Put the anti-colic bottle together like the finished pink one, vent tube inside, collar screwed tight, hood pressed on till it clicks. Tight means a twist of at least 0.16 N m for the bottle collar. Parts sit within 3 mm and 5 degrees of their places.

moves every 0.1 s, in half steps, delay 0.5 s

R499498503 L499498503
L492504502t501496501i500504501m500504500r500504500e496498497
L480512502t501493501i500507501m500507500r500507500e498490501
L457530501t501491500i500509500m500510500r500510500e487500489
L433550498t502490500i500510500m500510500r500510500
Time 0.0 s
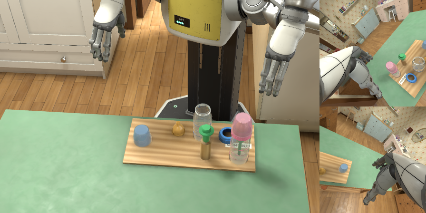C544 R459707534500600500453500412104t509490633i525612635m507613635r489613631e403680606 L567698483500600500547500588104t509510633i525388635m507387635r489387631e643704531

L416566496t502490500i500510500m500511500r500511500
L406574495t502490500i500510500m500511500r500511500
L406574495t502490500i500510500m500511500r500511500
L407572497t502490500i500510500m500510500r500510500
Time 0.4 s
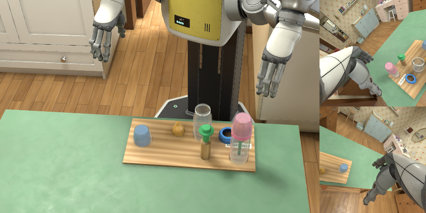C544 R459707534500600500453500412104t509490633i525612635m507613635r489613631e403680606 L564700483500600500547499588095t510504634i525394636m506393635r489392631e643703531

L415566499t502490500i500510500m500510500r500510500
L426556498t501491500i500504500m500505500r500505500
L442546498t500498500i500505500m500505500r500505500
L458540498498500501500t500498500
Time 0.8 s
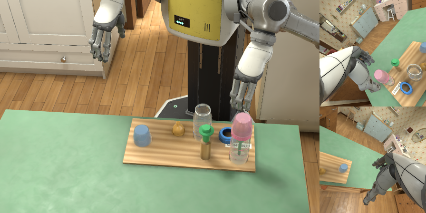C544 R459707533500600500453500412104t509490633i525612635m507613635r489613631e403680606 L549713481500600501547499588071t511493634i525406636m506405635r489405631e634709523

L476532502t500497499i500505499
L490522503t501486498i499509498m500504499
L497510504t500501500i500501500m500501500
Lt499503501i500497501m500499500
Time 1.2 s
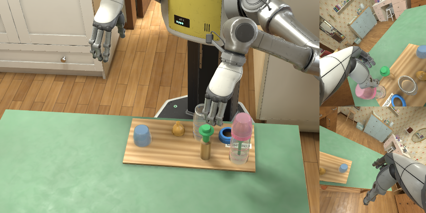C544 R459707534500600500453500412104t509490633i525612635m507613635r489613631e404680606 L529729480500600501547499588046t514480634i525417636m506417635r489417631e621718515

hold
Lm500499500
hold
hold
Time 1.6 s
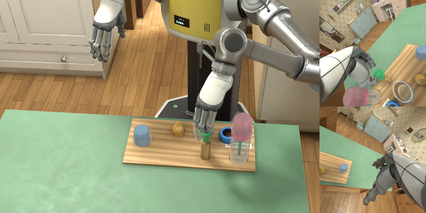C544 R459707534500600500453500412104t509490633i525612635m507613635r489613631e403680606 L525735479500600500547500588033t515472633i524425635m506422635r489420631e616723513

hold
L500496504
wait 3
L501506502
L500514500t500498500i500503500m500501500r500502500
L500520500t501494500i500506500m500505500r500505500
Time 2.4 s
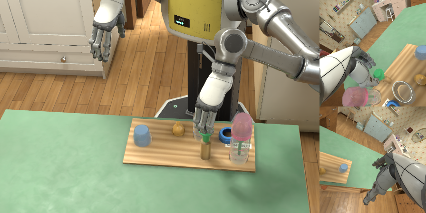C544 R459707534500600500453500412104t509490633i525612635m507613635r489613631e403680606 L525735479500600500547500588042t514478634i524421636m506420635r489420631e617723513

L499524503i500506500r500505500
L499520503t501495500i500506500m500505500r500505500
L499512503t501496500i500506500m500505500r500505500
Lt501496500i500507500m500505500r500505500
Lt501496500i500502499m500505500r500505500
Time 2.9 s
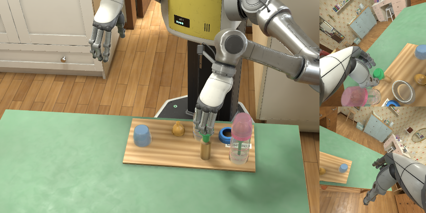C544 R459707534500600500453500412104t509490633i525612635m507613635r489613631e403680606 L525737479500600500547500588041t514478634i524421636m506420635r489420631e617724513

Lt500501500i500501499m500505500r500505500
Lt500501500m500505500r500505500
Lt500497499i500502499m500499500r500504500
Lt501490498i500505499m500499500
